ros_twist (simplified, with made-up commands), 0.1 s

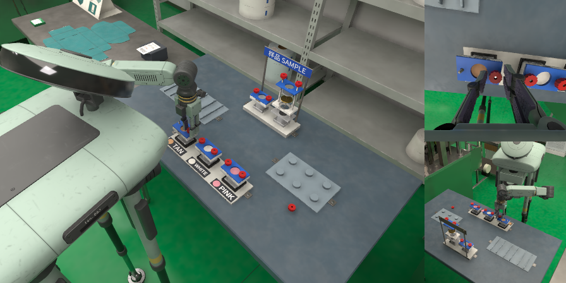R 498 13 99, 0 0 -100, -9 -100 0, 34. Base. Camera -110 -538 899, 55 40 -73, 59 -81 0

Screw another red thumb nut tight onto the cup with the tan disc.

twist: {linear: {x: -0.005, y: -0.001, z: -0.002}, angular: {x: 0.00, y: 0.00, z: 2.05}}
gripper: {position: 0.034}
cmd_vel: {linear: {x: 0.000, y: 0.000}, angular: {z: 0.00}}
